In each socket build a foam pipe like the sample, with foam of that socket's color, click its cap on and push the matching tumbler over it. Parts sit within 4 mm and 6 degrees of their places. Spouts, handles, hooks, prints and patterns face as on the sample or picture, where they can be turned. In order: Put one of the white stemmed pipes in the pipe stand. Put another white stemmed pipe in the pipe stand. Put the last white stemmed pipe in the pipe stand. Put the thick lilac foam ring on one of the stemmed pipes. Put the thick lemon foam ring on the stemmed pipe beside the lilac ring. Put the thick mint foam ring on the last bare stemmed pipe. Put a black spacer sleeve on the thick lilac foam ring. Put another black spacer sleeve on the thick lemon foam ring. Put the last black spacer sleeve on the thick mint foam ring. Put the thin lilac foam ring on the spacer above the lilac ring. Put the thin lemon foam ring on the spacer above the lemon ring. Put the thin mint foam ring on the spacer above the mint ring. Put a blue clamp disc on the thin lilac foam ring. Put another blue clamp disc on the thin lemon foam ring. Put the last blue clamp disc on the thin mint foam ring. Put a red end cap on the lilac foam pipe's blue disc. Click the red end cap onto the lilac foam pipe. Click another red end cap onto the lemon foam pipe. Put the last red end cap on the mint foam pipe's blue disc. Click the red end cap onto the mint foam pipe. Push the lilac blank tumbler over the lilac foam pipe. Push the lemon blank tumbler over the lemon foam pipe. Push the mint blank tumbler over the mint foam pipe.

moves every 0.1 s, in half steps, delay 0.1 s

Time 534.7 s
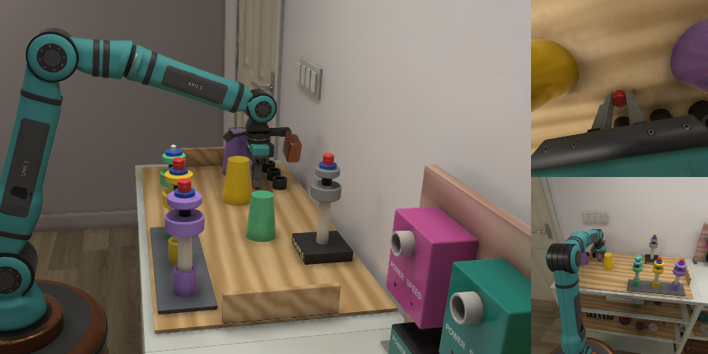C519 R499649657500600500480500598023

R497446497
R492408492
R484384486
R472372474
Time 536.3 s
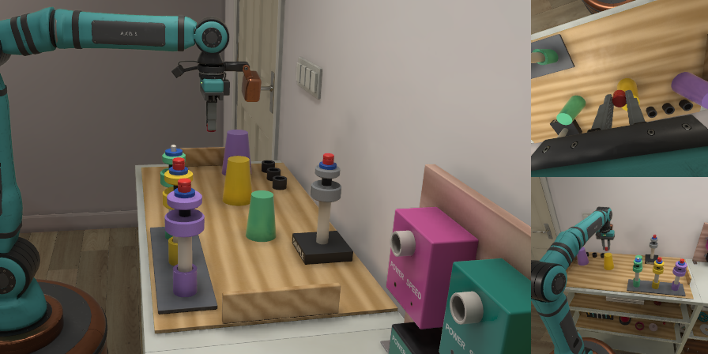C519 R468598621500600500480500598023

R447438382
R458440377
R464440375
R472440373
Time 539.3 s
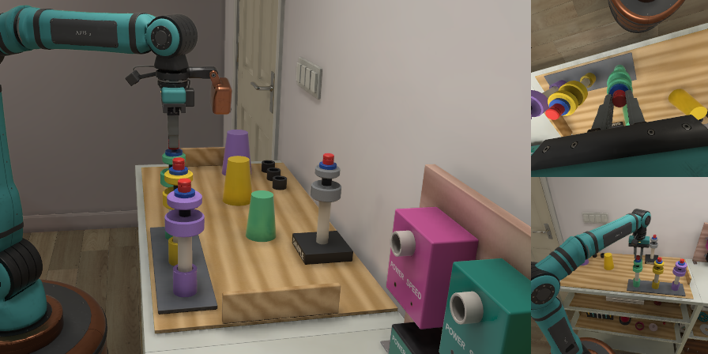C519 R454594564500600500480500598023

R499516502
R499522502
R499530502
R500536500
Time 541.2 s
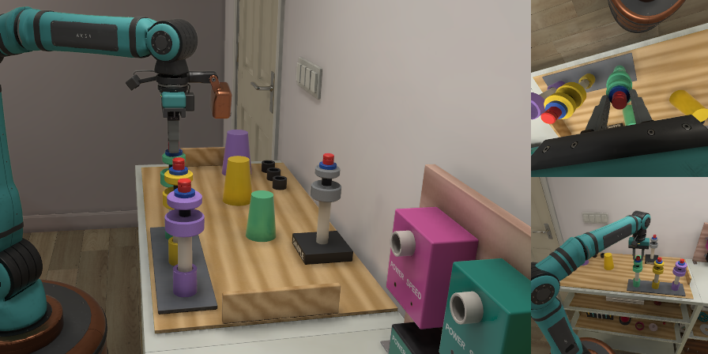C519 R454596564500600500480500598036

R500456500
R501454502
R499470502502500499464
hold
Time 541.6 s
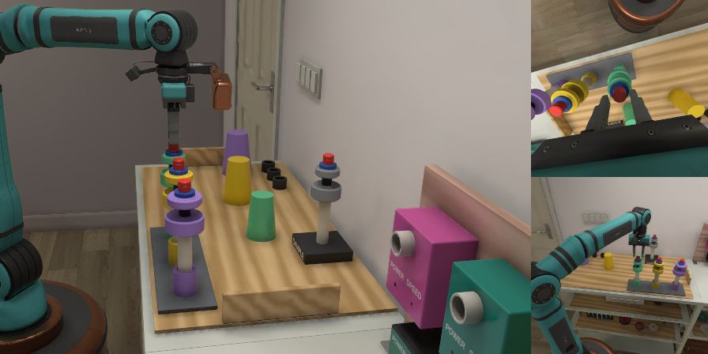C519 R454590564500600500480500598035

R498496501
R498502501
R498506501
R498512501
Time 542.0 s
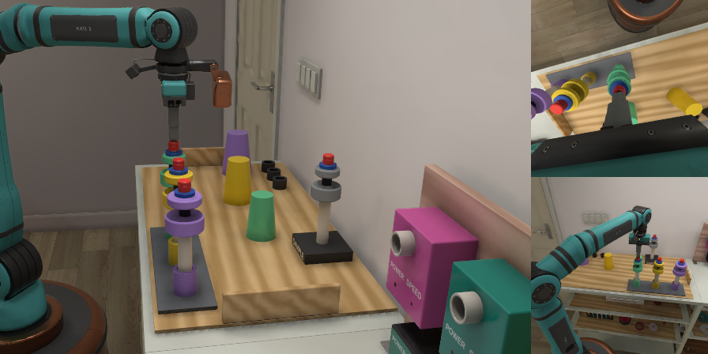C519 R454590564500600501480499598000

R498516501
R498520501
R498528501
R498538501
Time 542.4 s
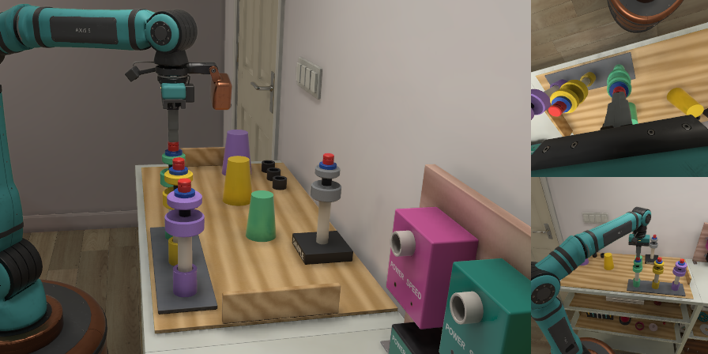C519 R454591565500600500480500598000

R500546500
R502548499
hold
R502546499501500502500
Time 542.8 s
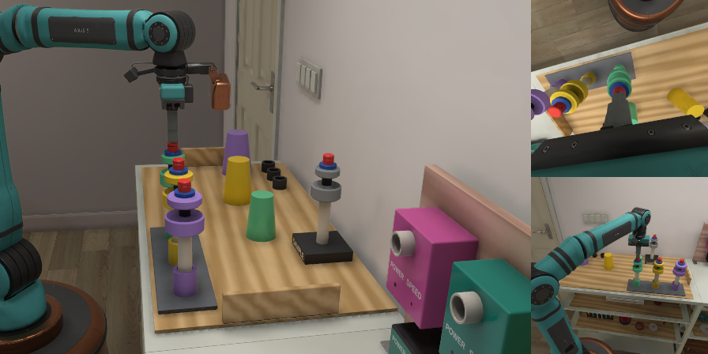C519 R454591565501600500480500598000

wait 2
R502520499
R502496499
R502492499
hold
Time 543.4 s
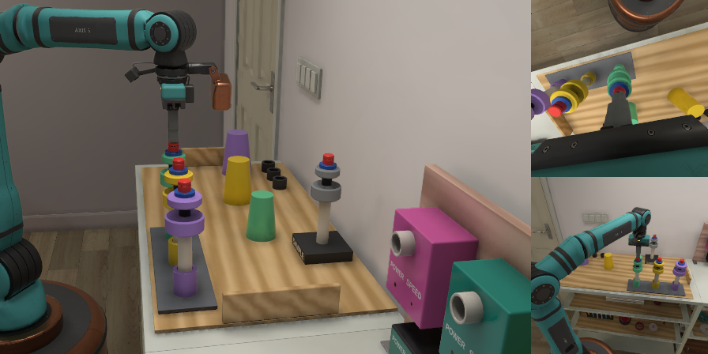C519 R454591564500600500480500598000

hold
hold
hold
R498496501
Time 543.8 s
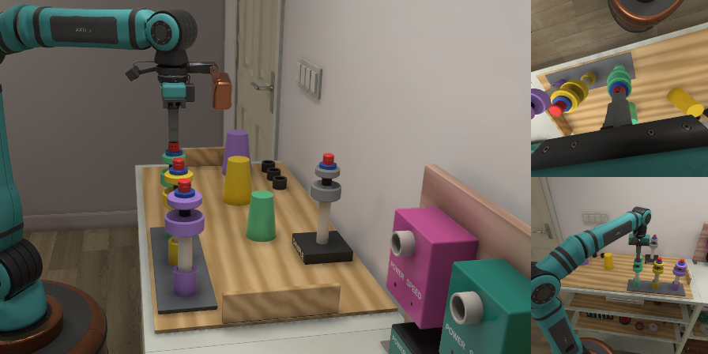C519 R454591564500600500480500598000

hold
R499494502
R502482514
R505468534500500500540
R515464569500500500540
R522472602500500500540
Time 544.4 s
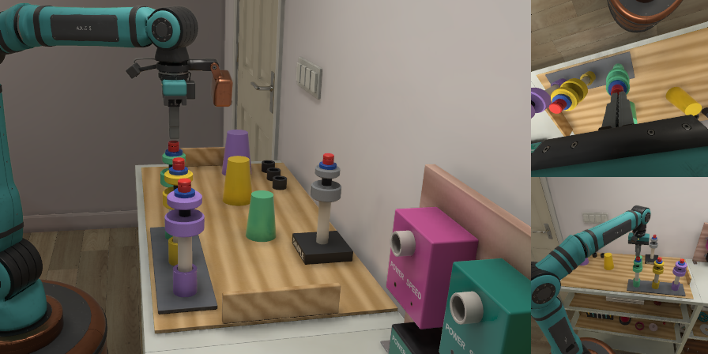C519 R455589566500600500480500598013

R528486625500500500540
R529496635500500500540
R529504637500500500526
R530510639
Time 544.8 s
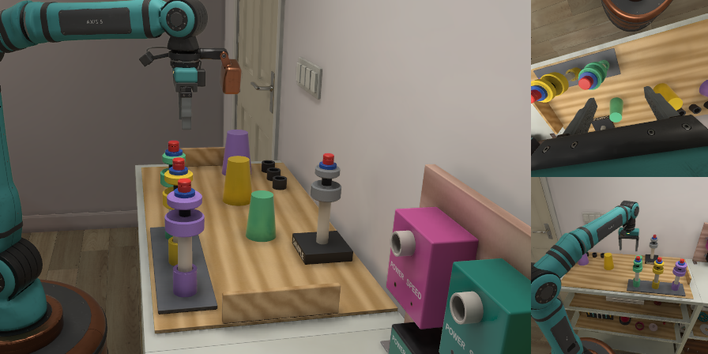C519 R459586584500600500480500598092

R530514639
R530516639
R531518637
R531520637
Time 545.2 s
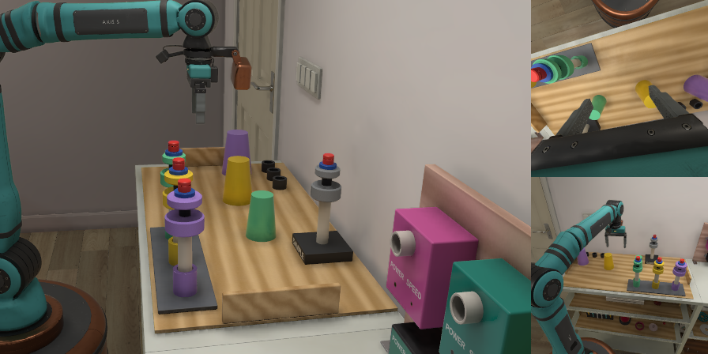C519 R464588606500600499480501598099

R531522637
R529522637
R529522637
R531524637
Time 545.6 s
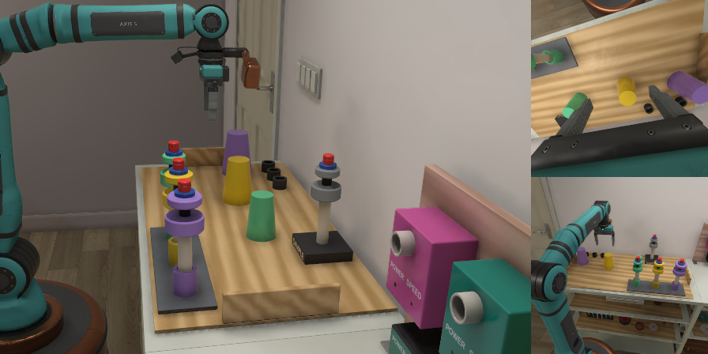C519 R469591628500600499480501598099

R531524637
R531526635
R529530635
R530532633
